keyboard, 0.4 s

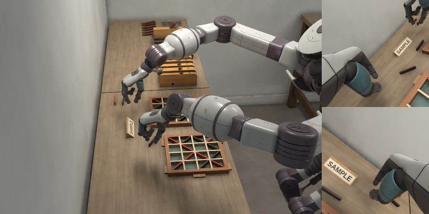R -157 1025 1605, -7 100 -4, -97 -7 -22, 5, tips 22 40 153, 24 76 155, 9 54 93. L -55 992 1253, -7 100 3, 95 7 -31, 5, tips 22 -40 154, 24 -76 155, 9 -54 92. Base. Camera 1109, -1 55 83, 100 2 0

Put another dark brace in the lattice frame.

R> a58 f9 w74 e8
